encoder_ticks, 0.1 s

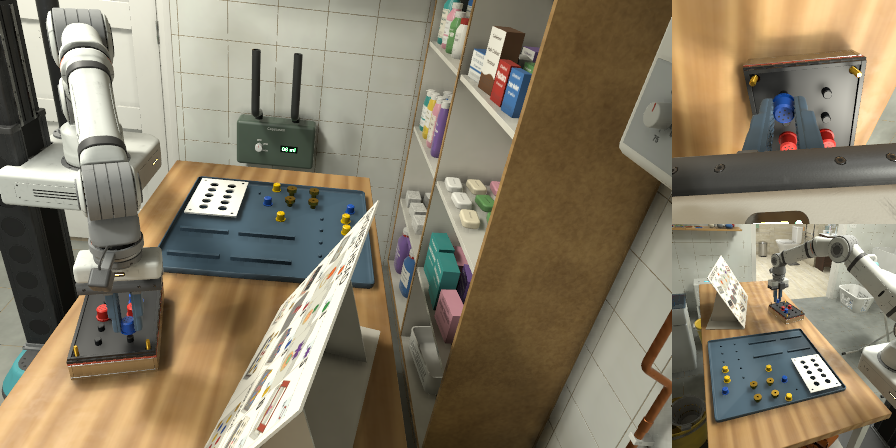R joints 63 54 61 0 66 12, 373 -624 79, 0 0 -100, -97 -25 0, 19. Torso joints 485. Base. Camera 643 -1196 614, 4 86 -50, 99 1 10
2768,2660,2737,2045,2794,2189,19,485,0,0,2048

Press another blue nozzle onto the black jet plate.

2768,2668,2742,2045,2780,2189,10,485,0,0,2048
